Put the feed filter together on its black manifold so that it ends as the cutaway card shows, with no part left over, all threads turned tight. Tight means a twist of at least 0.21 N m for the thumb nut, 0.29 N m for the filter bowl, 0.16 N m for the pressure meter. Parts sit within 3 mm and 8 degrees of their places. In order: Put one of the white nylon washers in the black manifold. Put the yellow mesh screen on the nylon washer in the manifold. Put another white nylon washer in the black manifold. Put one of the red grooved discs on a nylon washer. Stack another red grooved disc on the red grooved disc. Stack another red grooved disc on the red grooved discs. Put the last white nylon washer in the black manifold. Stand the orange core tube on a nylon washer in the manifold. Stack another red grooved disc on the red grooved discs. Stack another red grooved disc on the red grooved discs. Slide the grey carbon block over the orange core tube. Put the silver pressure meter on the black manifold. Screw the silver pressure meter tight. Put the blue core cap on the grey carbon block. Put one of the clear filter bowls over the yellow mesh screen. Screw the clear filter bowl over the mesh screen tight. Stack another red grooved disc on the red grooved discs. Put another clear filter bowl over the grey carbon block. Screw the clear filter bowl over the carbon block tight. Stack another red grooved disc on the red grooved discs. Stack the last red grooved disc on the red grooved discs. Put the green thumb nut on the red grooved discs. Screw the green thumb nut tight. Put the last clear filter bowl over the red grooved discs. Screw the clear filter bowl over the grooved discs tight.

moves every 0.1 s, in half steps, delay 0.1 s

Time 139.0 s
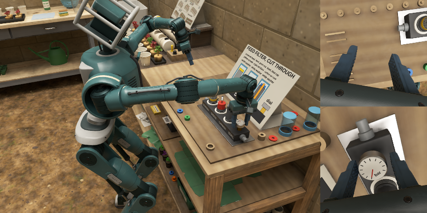C534 R580686488499600502409500458051e516618450 L534651585534594499497500400051e475616647

R498500499500380500500e502504504
R500500500500378500500
R502500501500380500500
R500500500500380500500
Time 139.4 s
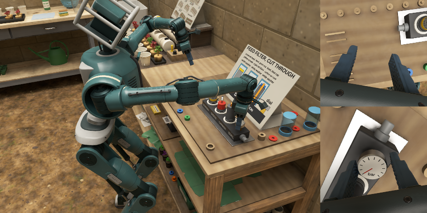C534 R580685488498600500474499403051e516619451 L534652585534594499497500400051e475616647

R501500498500380500500
R501500498501380498500
R500500500500380500500
R500500500498380499500
